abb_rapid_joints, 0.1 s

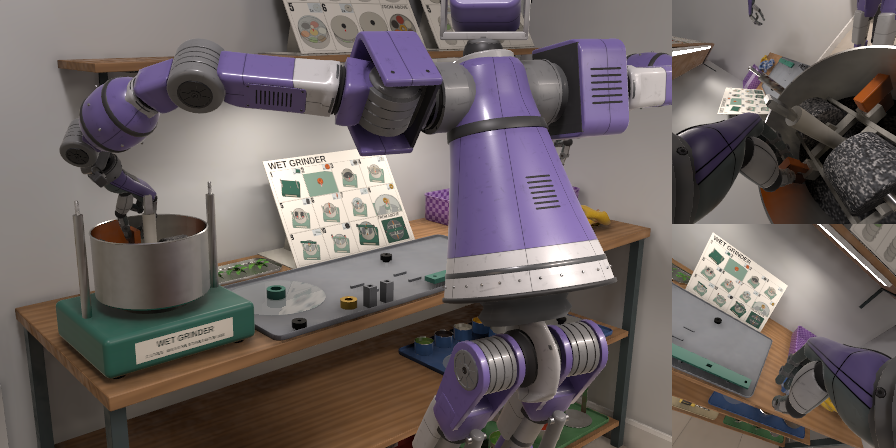R joints 98 106 -81 121 86 -50 9, 378 -423 292, 0 0 -100, 99 15 0, 16, tips 15 31 124, 23 62 126, 7 62 125, -10 40 66. L joints -33 110 2 53 -2 70 41, 401 579 211, 27 9 -96, -25 97 2, 8, tips 15 -34 124, 24 -58 125, 6 -57 126, -10 -43 56. Torso joints 480. Base. Camera -1098 742 610, 90 -36 -26, -37 -93 0
T_ROB_R: MoveAbsJ [98.3,105.7,-81.3,120.9,85.8,-49.8,9.1], vmax, fine, tool0;
T_ROB_R: g_MoveTo 16.2;
T_ROB_R: Set_thumb [15.1,31.0,124.2];
T_ROB_R: Set_index [23.3,62.0,125.5];
T_ROB_R: Set_middle [6.8,62.4,125.0];
T_ROB_R: Set_ring [-9.9,40.3,66.1];
T_ROB_L: MoveAbsJ [-33.1,109.7,2.2,53.4,-1.7,69.6,40.7], vmax, fine, tool0;
T_ROB_L: g_MoveTo 8.5;
T_ROB_L: Set_thumb [15.0,-33.9,124.4];
T_ROB_L: Set_index [24.0,-57.6,125.3];
T_ROB_L: Set_middle [6.0,-57.0,126.0];
T_ROB_L: Set_ring [-10.0,-43.0,55.8];
Set_torso [479.8];
Set_base [0.0,0.0,0.0];

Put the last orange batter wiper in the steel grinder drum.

T_ROB_R: Set_thumb [15.1,30.6,124.5];
T_ROB_R: Set_middle [6.9,61.9,124.9];
T_ROB_R: Set_ring [-9.9,40.3,65.5];
T_ROB_L: MoveAbsJ [-35.0,109.8,3.2,52.9,-1.0,69.3,40.1], vmax, fine, tool0;
T_ROB_L: g_MoveTo 0.0;
T_ROB_L: Set_thumb [16.2,-56.0,116.3];
T_ROB_L: Set_index [21.8,-46.6,121.2];
T_ROB_L: Set_middle [5.2,-44.9,120.2];
T_ROB_L: Set_ring [-9.9,-43.0,55.8];
Set_base [0.1,-0.1,0.0];
